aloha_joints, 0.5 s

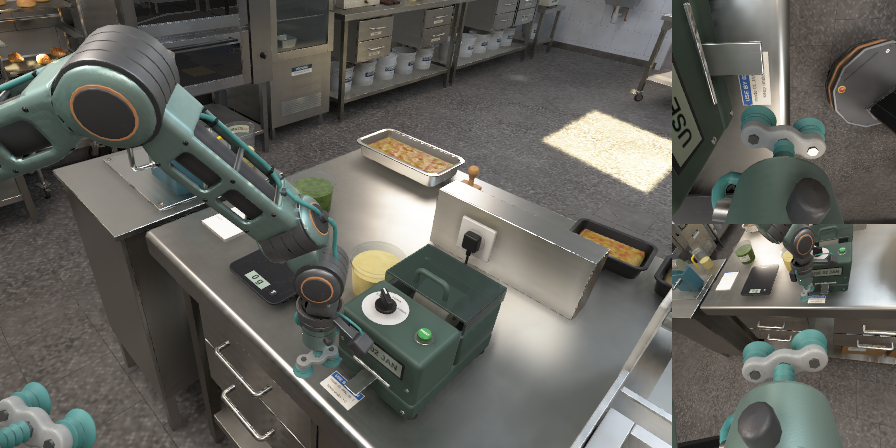R joints 139 43 57 141 14 7 127, 404 -26 344, 33 79 -51, 91 -41 -6, 40. L joints 120 -5 -11 87 -15 -33 126, 596 254 72, -2 -2 -100, -87 -49 2, 40. Torso joints 774. Camera 615 -240 685, 0 83 -56, 100 3 4
[2.087, -0.090, -0.189, 1.526, -0.268, -0.571, 2.207, 1.00, 2.422, 0.759, 0.989, 2.461, 0.239, 0.125, 2.209, 1.00, 0.774]

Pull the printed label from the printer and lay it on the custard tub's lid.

[1.872, -0.032, -0.159, 1.285, -0.274, -0.682, 2.172, 1.00, 2.422, 0.760, 0.988, 2.462, 0.239, 0.125, 2.209, 1.00, 0.774]
